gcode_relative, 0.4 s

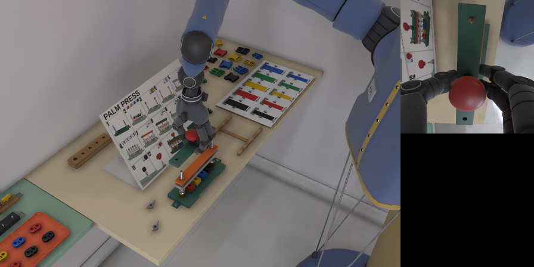R 666 -90 171, -1 0 -100, -84 54 1, 30, tips 0 -26 176, 15 26 178, -15 26 178. Camera 604 997 1156, 3 -76 -65, -100 -3 0

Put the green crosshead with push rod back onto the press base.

G91 G1 X-13.4 Y12.0 Z-15.6 A0.0 B0.0 C0.0 S14.8
